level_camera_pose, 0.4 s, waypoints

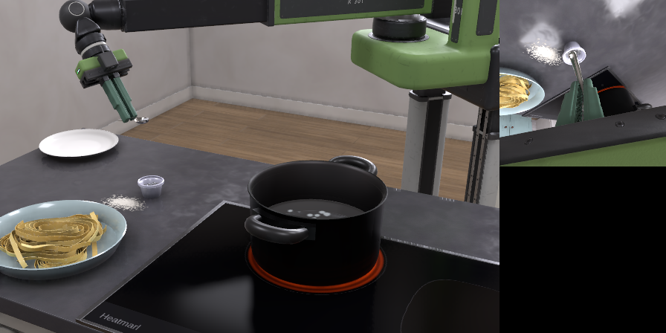R -267 463 1382, 48 75 -45, 76 -10 64, 6. Camera 624, 0 39 92, 100 0 0
R433616595548575455576490564006

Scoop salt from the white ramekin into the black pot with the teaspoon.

R433604595548575455576490564000
